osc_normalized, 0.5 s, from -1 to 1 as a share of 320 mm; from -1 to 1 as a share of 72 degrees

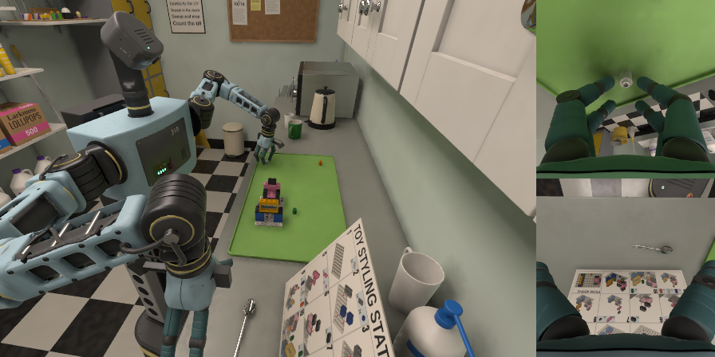R 466 -350 223, 0 0 -100, -25 97 0, 112, tips 19 -95 113, 19 94 113, -19 94 113, -19 -94 113. L 221 484 30, -17 4 -98, -23 -97 0, 27, tips 19 22 131, 19 -21 131, -19 -21 131, -19 22 131. Base. Camera 646 -520 636, -31 77 -55, 93 37 0

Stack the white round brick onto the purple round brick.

[0.000, 0.000, 0.000, 0.000, 0.000, 0.000, -1.00, 0.000, 0.000, 0.000, 0.000, 0.000, 0.000, 0.000, 0.000, 0.000, 0.000, 0.000, 0.000, 0.000, 0.000, 0.000, 0.000, 0.000, 0.000, 0.72, 0.000, -0.023, 0.000, 0.000, 0.022, 0.000, 0.000, 0.020, 0.000, 0.000, -0.020, 0.000, 0.000, 0.000, 0.000]
